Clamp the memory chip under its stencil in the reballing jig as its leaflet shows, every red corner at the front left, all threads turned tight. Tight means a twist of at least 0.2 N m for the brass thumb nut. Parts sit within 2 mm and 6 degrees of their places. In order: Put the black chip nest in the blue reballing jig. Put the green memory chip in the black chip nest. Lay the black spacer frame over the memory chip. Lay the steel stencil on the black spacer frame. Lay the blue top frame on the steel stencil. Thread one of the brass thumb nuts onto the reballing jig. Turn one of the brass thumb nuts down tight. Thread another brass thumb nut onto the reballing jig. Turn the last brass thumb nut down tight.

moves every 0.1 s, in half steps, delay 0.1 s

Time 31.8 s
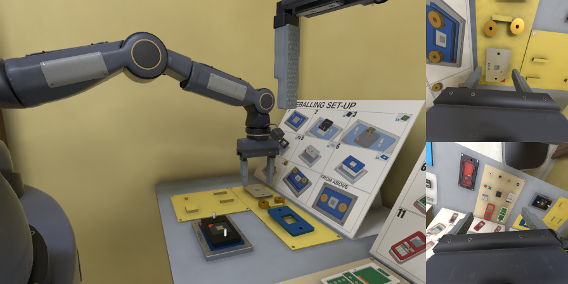C510 R529503299500600500433500574110e471419253 L531562417500600500405500469069e462479387

hold
L496508499
L496516499
L496522499
L497520500
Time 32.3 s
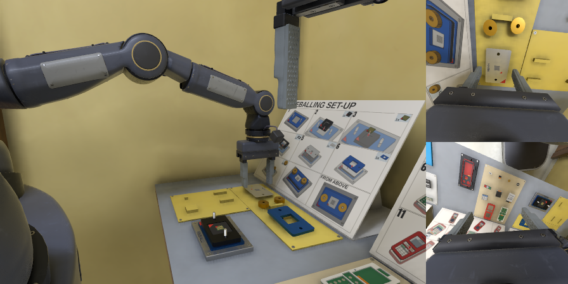C510 R529503299500600500433500574110e471419253 L530564416500600500405500469069e462480387

L497516500
L497508500500500500485
hold
hold
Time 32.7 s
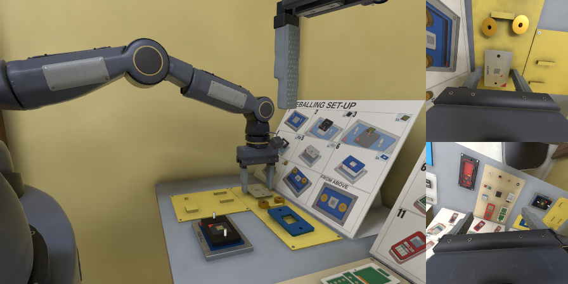C510 R529503299500600500433500574110e471419253 L530567416500600500405500469069e463482387

hold
hold
hold
L499486499500500500497
L496472496
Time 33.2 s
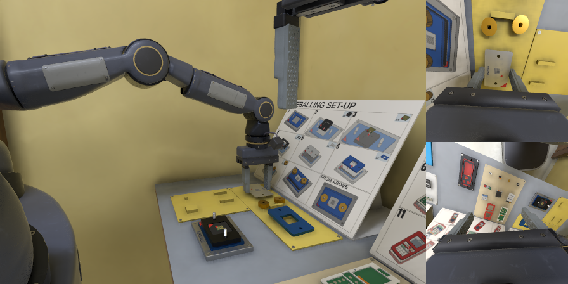C510 R529503299500600500433500574110e471419253 L530567416500600500405500469056e463481387

L488454481
L477446463
L465454435
L451474412
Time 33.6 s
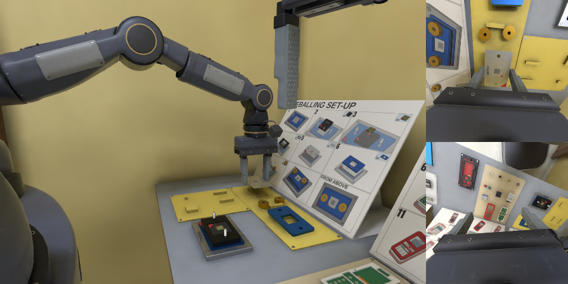C510 R529503299500600500433500574110e471419253 L527557409500600500405500469056e460467383

L441490392
L438496384
L435498378e472432447
L434498380
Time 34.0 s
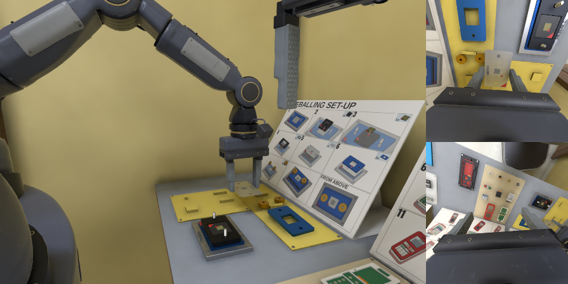C510 R529503299500600500433500574110e471419253 L515556385500600500405500469056e454450371

L438498389
L445500401
L457506423
L469510448
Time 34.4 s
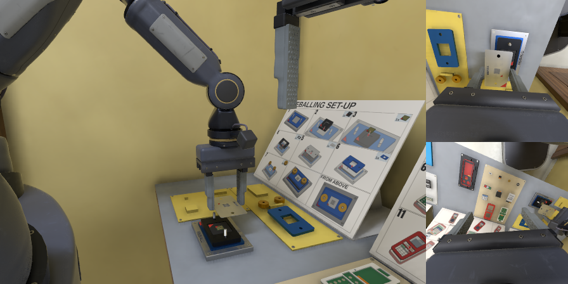C510 R529503299500600500433500574110e471419253 L504557365500600500405500469056e450441360

L483512474
L494512492
L497508497
hold
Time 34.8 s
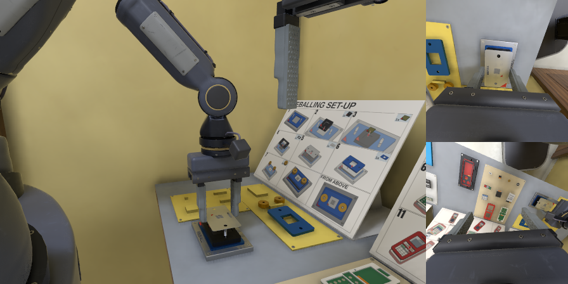C510 R529504299500600500433500574110e471419253 L502559361500600500405500469056e450442359

L497498500
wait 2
L499502501
L497504503
L496506502501500499500
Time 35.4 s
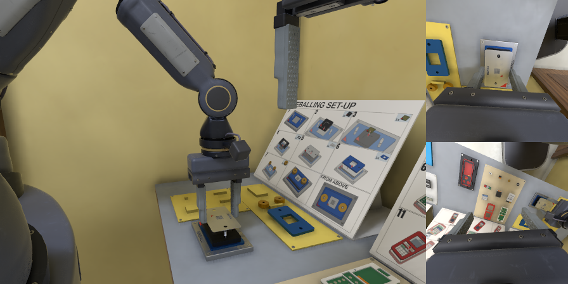C510 R529503299500600500433500574110e471419253 L502560361500600500405500469056e451442359

L497508500
L499506499
L499504501
hold
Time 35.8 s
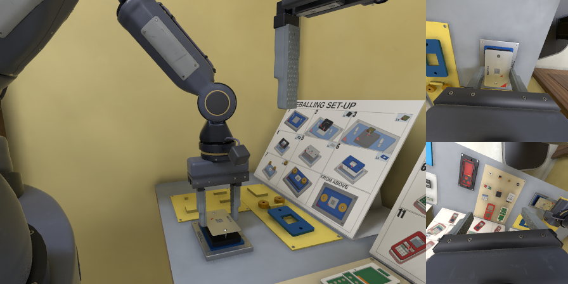C510 R529503299500600500433500574110e471419253 L502561361500600501405501469056e451443358

hold
hold
L497502500
L497506500
L497508500
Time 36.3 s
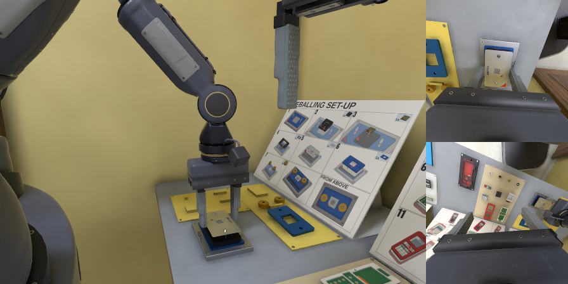C510 R529503299500600500433500574110e471419253 L502562362500600501405501469056e452443358

L497508500
L499506499
L499504499
L500502500
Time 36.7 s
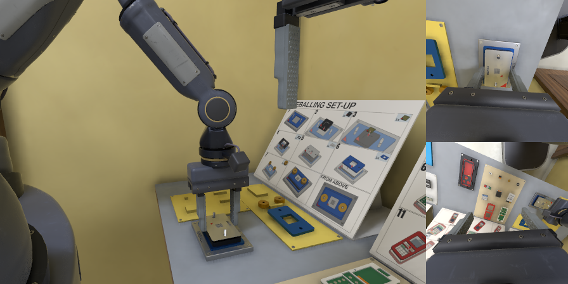C510 R529503299500600500433500574110e471419253 L502564361500600501405500469056e452444358

L499502501
hold
hold
L497500500500500500510
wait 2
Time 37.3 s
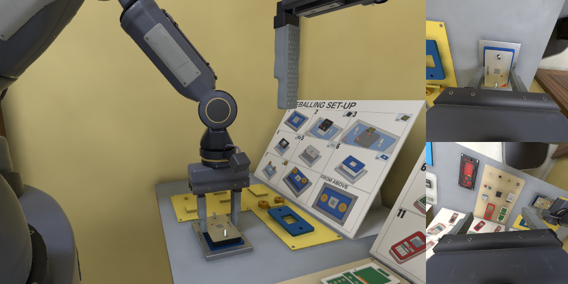C510 R529504299500600500433500574110e471419253 L502564361500600500405500469056e453445359

hold
hold
hold
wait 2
L497488500
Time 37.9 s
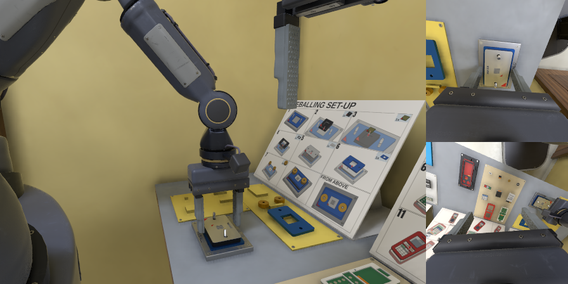C510 R529503299500600500433500574110e471419253 L502564361500600501405500469066e453445358

L497476500
L501466501
L510466504500500500503
L534476510503498500500
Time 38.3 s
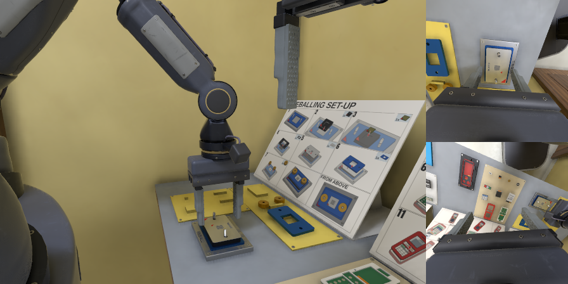C510 R529503299500600500433500574110e471419253 L503559362500600501405500469066e450442358

L557490517506496503500
L585498523507496504500
L602500528509494502500
L609500529510494501500
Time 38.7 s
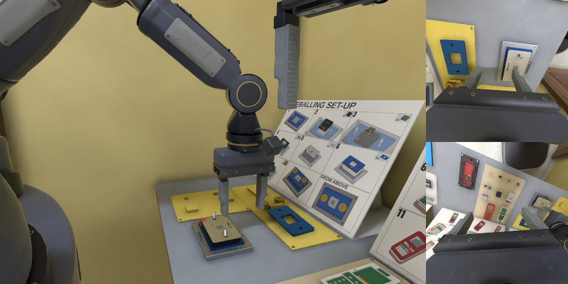C510 R529503299500600500433500574110e471419253 L520557366498600505406500466069e458452357

L606504529510494501500
L587512526509496502500
L565518518506496500500
L536518511504498498500
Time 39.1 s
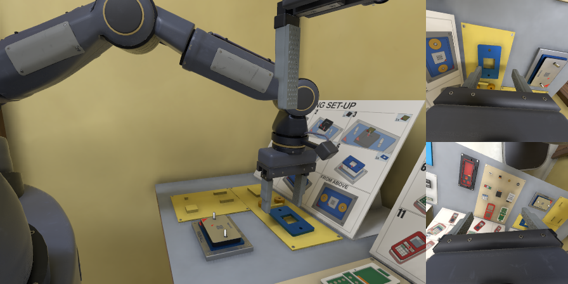C510 R529504299500600500433500574110e471419253 L539560371495599511407500462069e468473357

L514512505
L503506500
hold
hold
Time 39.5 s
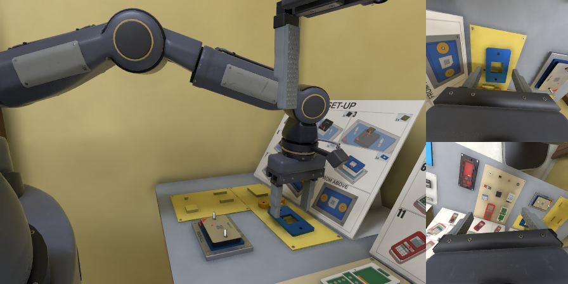C510 R529503299500600500433500574110e471419253 L541562372496599512407501462069e470478357

hold
L497506500
L497516503
L496520504
L497520503
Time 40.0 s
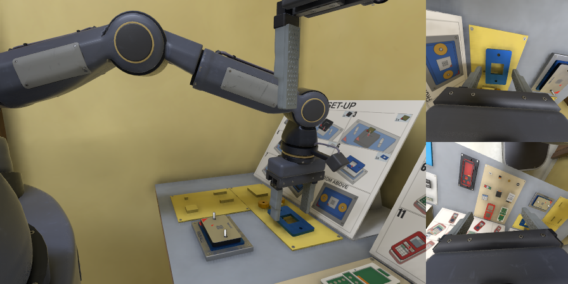C510 R529503299500600500433500574110e471419253 L541565372496599512407501462069e470479357

L496514502
L497508500499500499483
L497502500
hold
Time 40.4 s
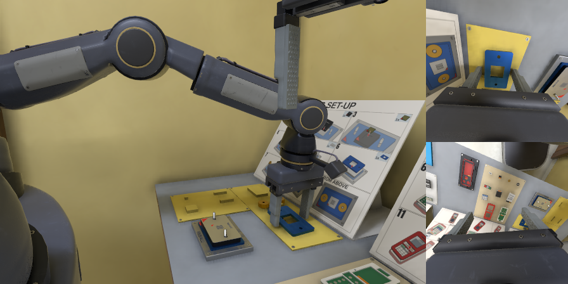C510 R529503299500600500433500574110e471419253 L541567373496599511407501462069e470480357

hold
hold
hold
hold
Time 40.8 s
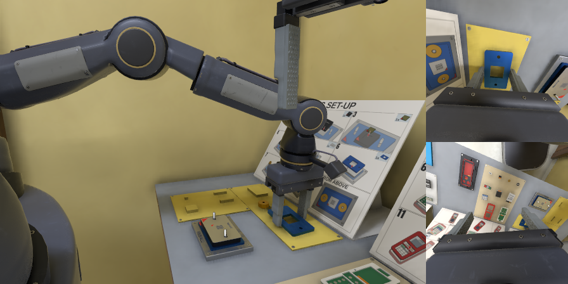C510 R529503299500600500433500574110e471419253 L541567373496599511407501462056e470480357

hold
L497488500500500500494
L494474500
L481454497
L466446490497502500500
L443450483496504499500
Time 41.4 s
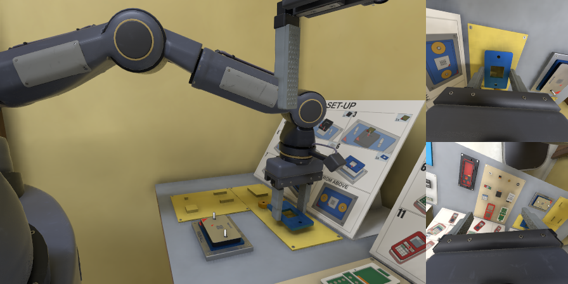C510 R529504299500600500433500574110e471419253 L538561372496599511407501462055e467470357

L418468477493504499500
L398482469491506498500
L388492468489506498500
L388498468490506499500
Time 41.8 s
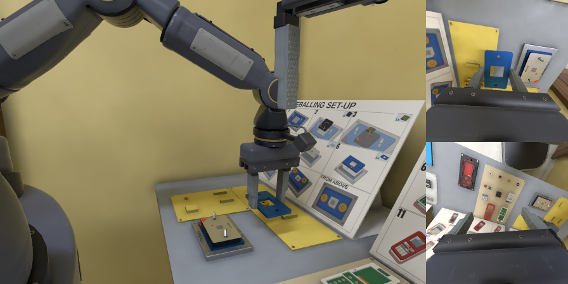C510 R529503299500600500433500574110e471419253 L521555367499600506406501466055e457449357

L403500473493504499500e452444513
L428506478493504499500e469466513
L454512488e485484511
L474514495
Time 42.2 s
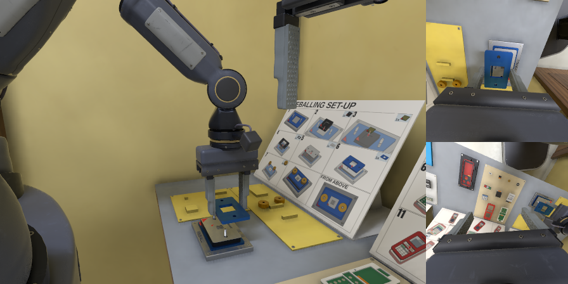C510 R529503299500600500433500574110e471419253 L504556361500600500405501469055e449441359

L490512499
L496506499
hold
hold
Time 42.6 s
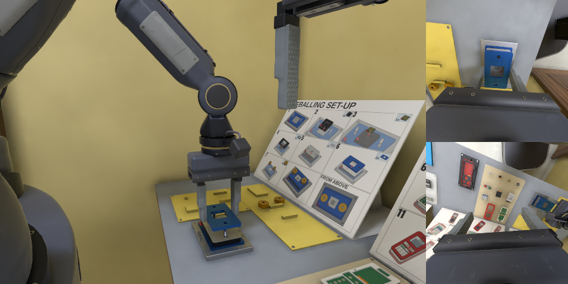C510 R529504299500600500433500574110e471419253 L502559361500600500405500469055e450441359

hold
L499502501
L499506501
L497510500
L497512500
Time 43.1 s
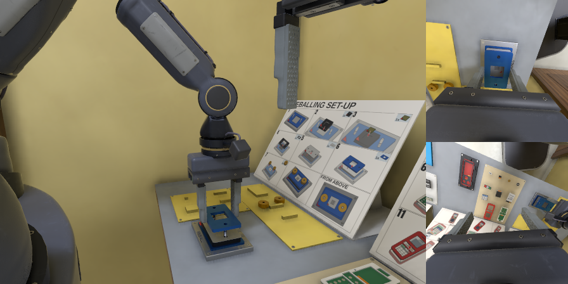C510 R529503299500600500433500574110e471419253 L502560361500600500405500469055e451442359

L497512500
L497514500
L497512500
L497510500
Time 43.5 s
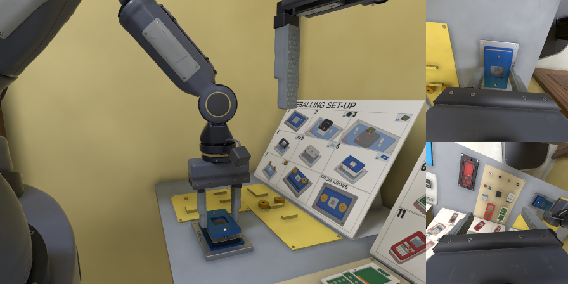C510 R529503299500600500433500574110e471419253 L502563361500600500405500469055e452444359

L497506500
L499504501
hold
hold
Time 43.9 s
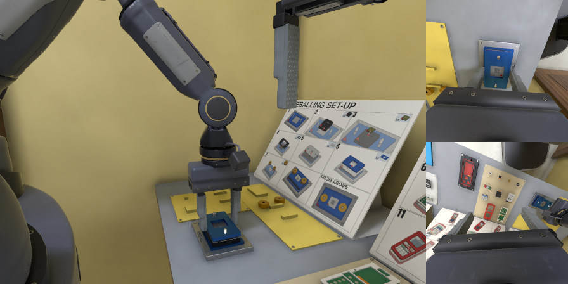C510 R529503299500600500433500574110e471419253 L502563361500600500405500469055e452444359

L499500501
L497498503503500500500
hold
L497500500
L497502500
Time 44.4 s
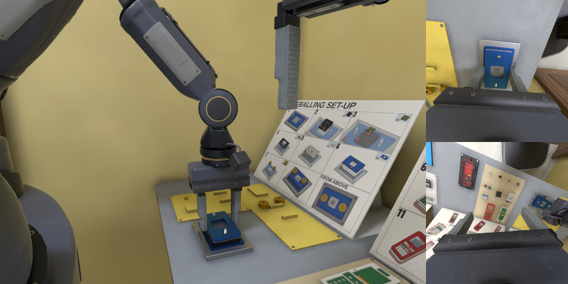C510 R529504299500600500433500574110e471419253 L502563361500600501405500469055e452444358

L497504500
hold
L497502500
hold
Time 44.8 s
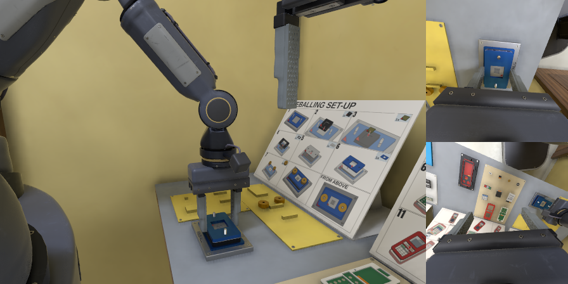C510 R529503299500600500433500574110e471419253 L502564361500600501405500469055e453445358

hold
L497502500500500500510
hold
hold
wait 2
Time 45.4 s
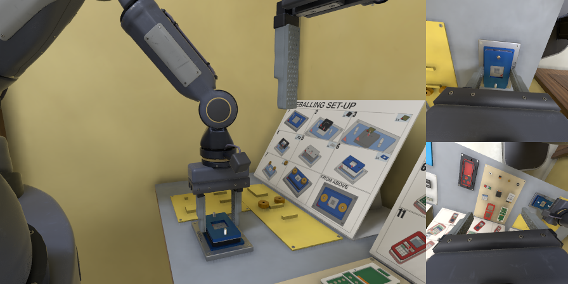C510 R529504299500600500433500574110e471419253 L502564361500600501405500469065e453445359

hold
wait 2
L497486500
L499474501
L502466504
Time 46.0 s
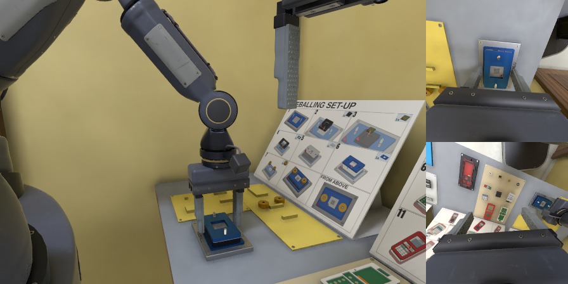C510 R529503299500600500433500574110e471419253 L502563361500600501405500469065e452443358

L509466511501498499471
L524476527500494500500
L540490548500488500500
L560500571500484500500
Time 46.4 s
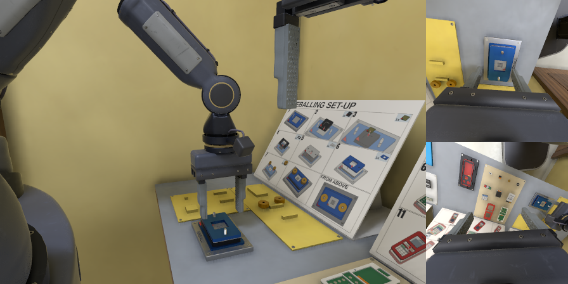C510 R529503299500600500433500574110e471419253 L506557365500600501406500466062e452444361

L575500584499480499500
L579498589499480499500
L575500584499480499500
L561508572501482499500
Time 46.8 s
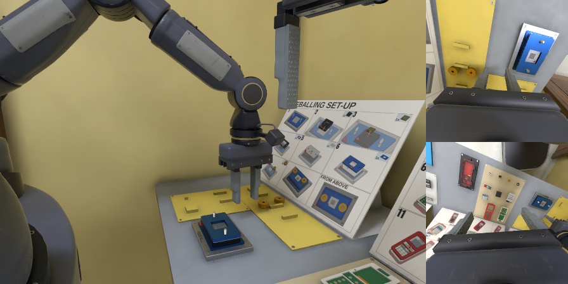C510 R529503299500600500433500574110e471419253 L522557383499600500412500453036e459457369

L543516550501488499500
L525518529500494497500
L510514512
L502506504501498499500
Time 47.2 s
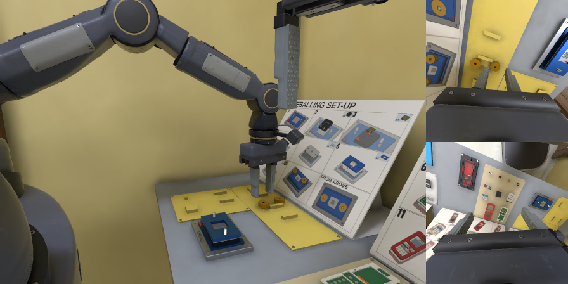C510 R529504299500600500433500574110e471419253 L530561392500600500416500446036e463466373

hold
L499498499500500500500
hold
hold
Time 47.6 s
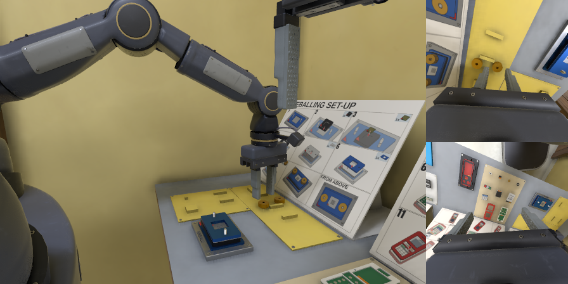C510 R529503299500600500433500574110e471419253 L530561392500600500416500446036e463467373

L497508500
L497516500
L497520500
L497518500
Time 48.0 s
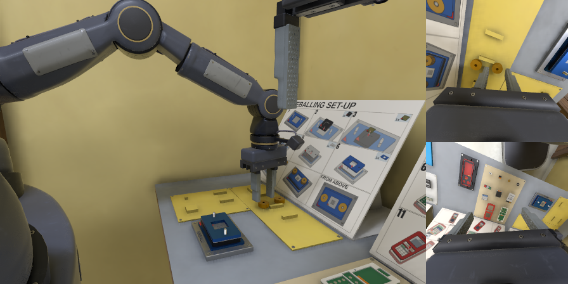C510 R529503299500600500433500574110e471419253 L530564392500600500416500446036e464468373

L497514500
L497508500500500500484
hold
hold
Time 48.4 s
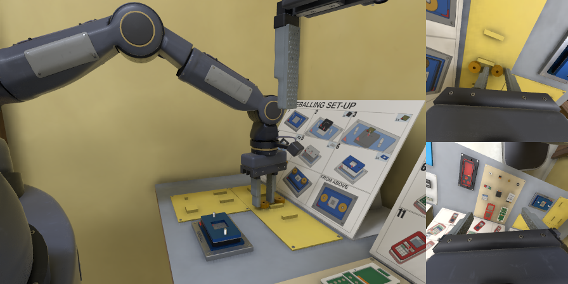C510 R529503299500600500433500574110e471419253 L530567392500600500416500446036e464470373

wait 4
L497498500500500500494
hold
hold
L499486499
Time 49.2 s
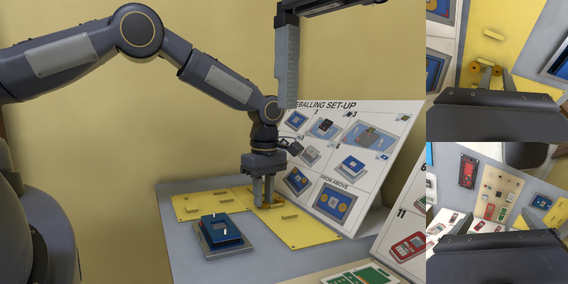C510 R529503299500600500433500574110e471419253 L530567392500600500416500446025e464470373

L496472496500498497500
L486450482500494497500
L474438466500488500500
L459446441500478500500
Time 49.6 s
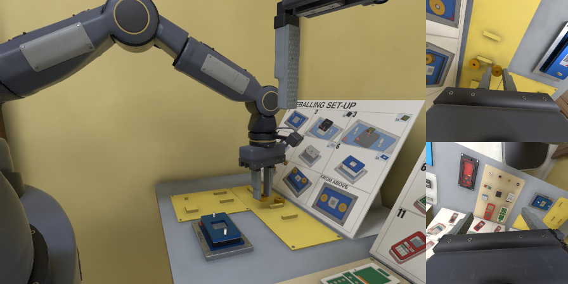C510 R529503299500600500433500574110e471419253 L528558389501600500418501442025e461461370

L445464417500468500500
L433482401500462500500
L429494394499460501500
L430498396499460501500
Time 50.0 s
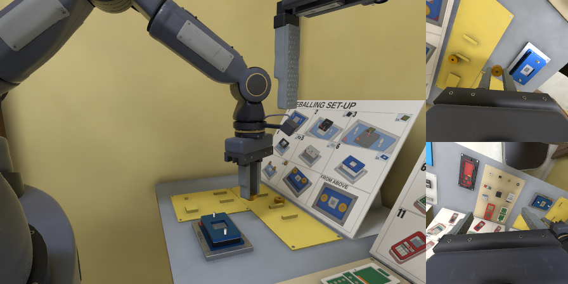C510 R529503299500600500433500574110e471419253 L516553369501600500436501423025e454446357

L436500407499464501500
L450504430500472500500
L467510453500482500500
L482512475
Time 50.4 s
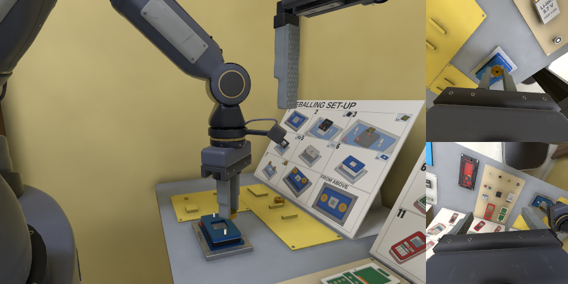C510 R529503299500600500433500574110e471419253 L505555354501600500453500412025e450441345

L492512490500498500500
hold
L497502500
L497500500500500500500
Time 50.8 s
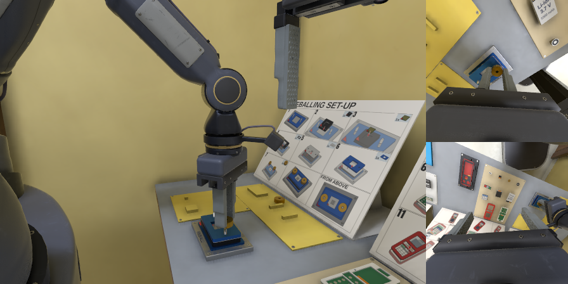C510 R529503299500600500433500574110e471419253 L505556353500600500454500411025e450442344

hold
hold
L497500503
L497504503
L496508502
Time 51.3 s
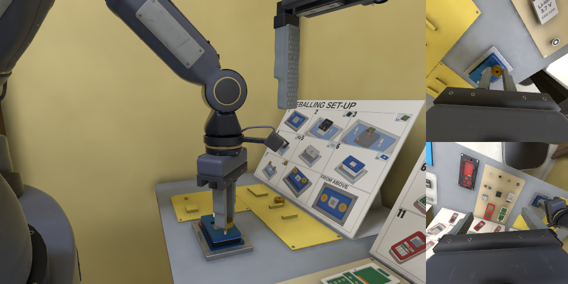C510 R529503299500600500433500574110e471419253 L505557353500600500454500411025e450442344

L497508500
L497508500
L497506500
L497504500
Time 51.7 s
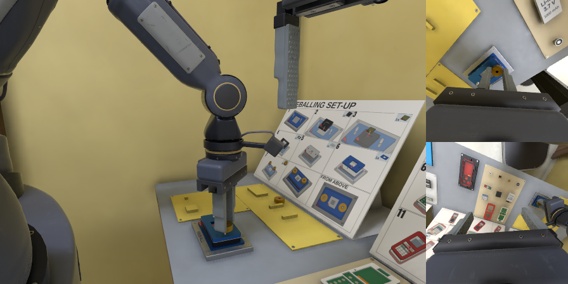C510 R529503299500600500433500574110e471419253 L505559353500600500454500411025e451443344

L497502500
hold
hold
L500502500500548500490e503502530
L500502500500598500500
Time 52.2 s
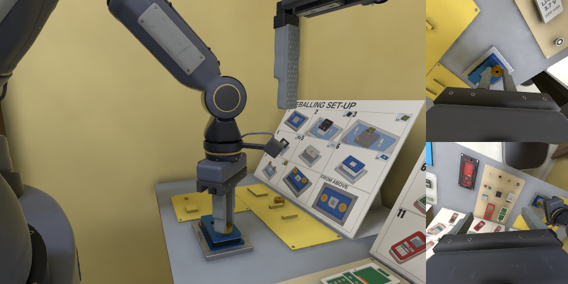C510 R529504299500600500433500574110e471419253 L504559353500600501445500417025e452443346

L501502499500624500500
L500502497500626500500
L500502497499626501500
L500502497499628501500
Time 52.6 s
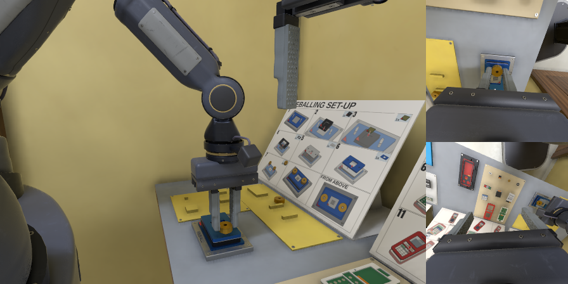C510 R529503299500600500433500574110e471419253 L505559353500600501400500490025e451443357

L497502497497628500500
L497502497497626500500
L497502497499626501500
L497502497500626500500
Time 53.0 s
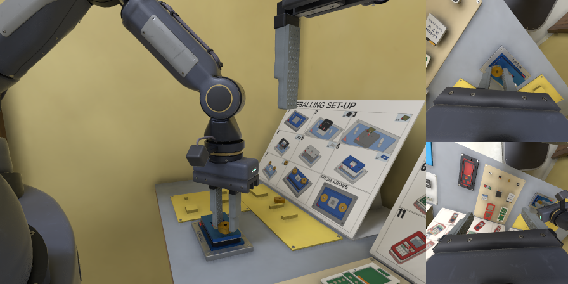C510 R529504299500600500433500574110e471419253 L505559353500600500431500572025e451445367

L497502497500626500500e501520555
L496502499500624500500
L496502499499626501500
L496502499501628501500
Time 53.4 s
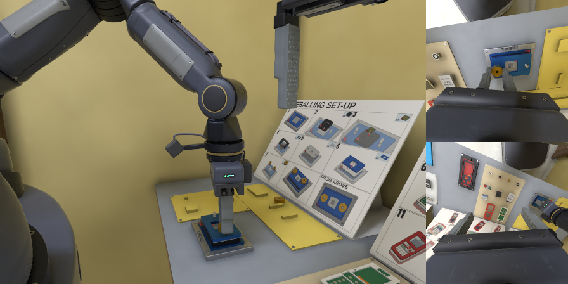C510 R529503299500600500433500574110e471419253 L505559353500600500513500599025e451449377

L496502499501628501500
L497502500500624500500
L496502502500626500500
L496502502500624500500
